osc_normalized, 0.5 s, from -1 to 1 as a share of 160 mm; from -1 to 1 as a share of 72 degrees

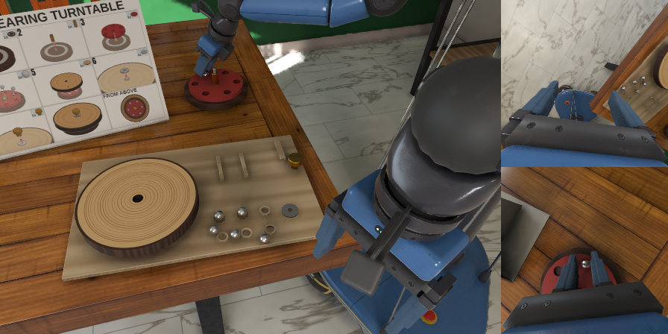R 363 -580 50, 21 -44 -87, -90 -44 0, 26. L 553 158 211, 10 -9 -99, 9 -99 10, 94. Base. Camera 760 265 584, -38 -60 -70, -84 55 -1

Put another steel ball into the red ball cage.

[0.019, 0.014, 0.073, 0.000, 0.000, 0.007, 0.39, 0.000, 0.000, 0.000, 0.000, 0.000, 0.000, -1.00, 0.000, 0.000, 0.000]
